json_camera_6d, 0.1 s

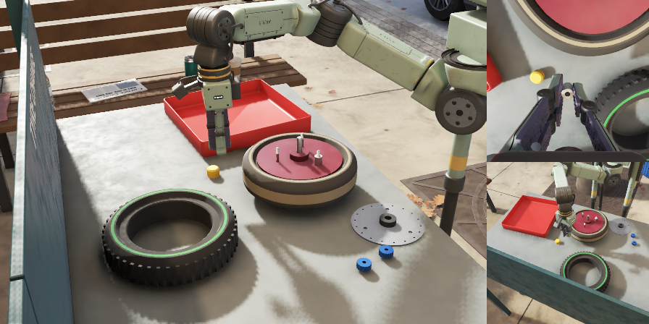R -48 -38 1195, 5 87 49, 15 48 -87, 13. Camera 1547, -4 -87 -49
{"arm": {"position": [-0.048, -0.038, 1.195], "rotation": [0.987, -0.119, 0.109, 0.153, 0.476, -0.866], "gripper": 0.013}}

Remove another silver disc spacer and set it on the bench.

{"arm": {"position": [-0.086, 0.000, 1.227], "rotation": [0.999, -0.044, 0.006, 0.027, 0.491, -0.871], "gripper": 0.000}}
